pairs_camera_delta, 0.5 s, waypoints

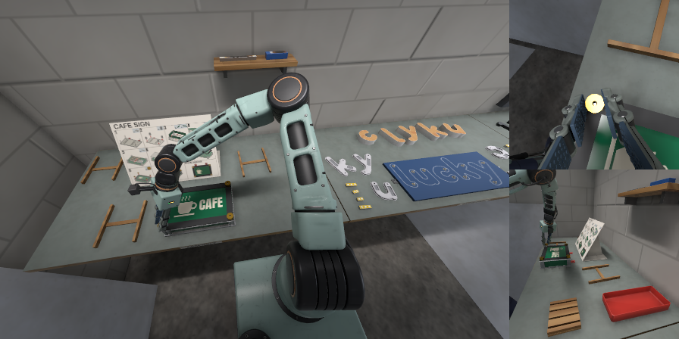R -339 192 612, -37 79 48, -63 -60 50, 24. Base. Head -8 50. Camera 690, 0 -64 -77

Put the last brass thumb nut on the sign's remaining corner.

position x=+0 y=+4 z=+3 grip=-23 | base forward=+0 left=+0 turn_left=+0.0
